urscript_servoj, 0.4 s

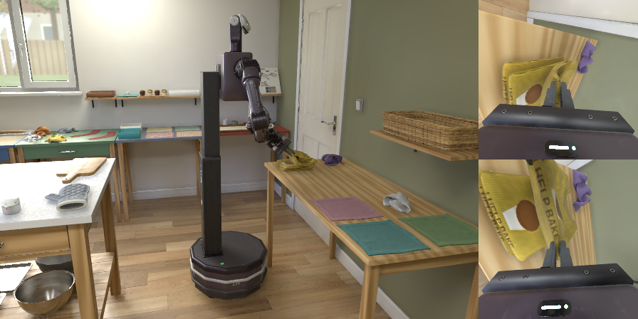R joints 3 37 -76 103 48 -37 -45, 393 -91 117, 77 11 -63, 64 -14 75, 7. L joints 46 29 -128 100 56 -60 -12, 394 59 116, 76 -12 -64, 65 12 75, 7. Torso joints 933. Base. Camera -404 -2100 676, 21 94 -27, 98 -22 0
servoj([0.0506, 0.6533, -1.3198, 1.8022, 0.8338, -0.6461, -0.7768]) # right
rq_move(239) # right
servoj([0.8059, 0.5134, -2.2350, 1.7388, 0.9813, -1.0391, -0.2154]) # left
rq_move(238) # left
set_torso([0.933])
set_base([0.000, 0.000, 0.0000])

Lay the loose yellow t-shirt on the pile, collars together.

servoj([0.0250, 0.6282, -1.3443, 1.7352, 0.8611, -0.5896, -0.7617]) # right
rq_move(254) # right
servoj([0.6897, 0.4922, -2.1893, 1.6604, 1.0579, -0.9819, -0.2934]) # left
rq_move(255) # left
set_base([0.000, 0.000, 0.0002])
